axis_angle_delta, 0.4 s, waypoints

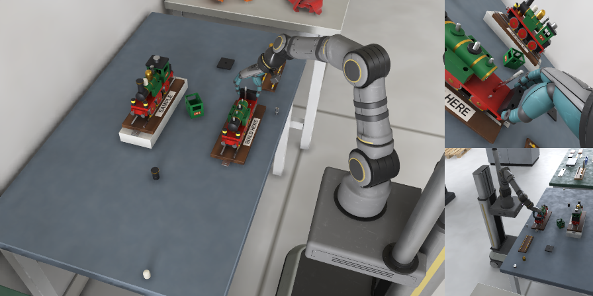R 470 -253 98, 0 0 -100, 100 1 0, 49, tips 13 8 105, 20 69 106, 5 69 105. Base. Camera 183 844 1061, 22 -64 -74, -95 -32 -1

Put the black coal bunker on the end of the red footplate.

position: 0.0 0.0 0.1; gripper: 5.6; thumb: 0.0 -0.4 0.0; index: 0.0 0.4 0.0; middle: 0.0 0.4 0.0
base: 0.0 0.0 0.0
